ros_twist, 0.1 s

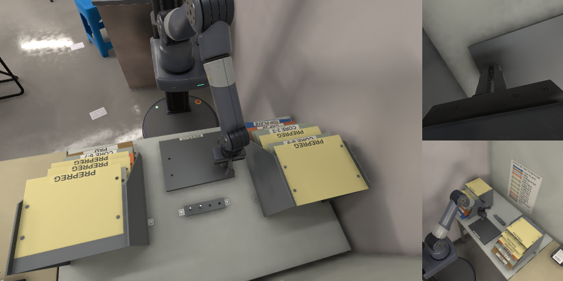R 560 109 38, 0 0 -100, 0 -100 0, 8. Base. Camera 812 -68 798, -42 17 -89, 22 97 8

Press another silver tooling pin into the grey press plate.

twist: {linear: {x: 0.000, y: 0.000, z: 0.000}, angular: {x: 0.00, y: 0.00, z: 0.00}}
gripper: {position: 0.022}
cmd_vel: {linear: {x: 0.000, y: 0.000}, angular: {z: 0.00}}
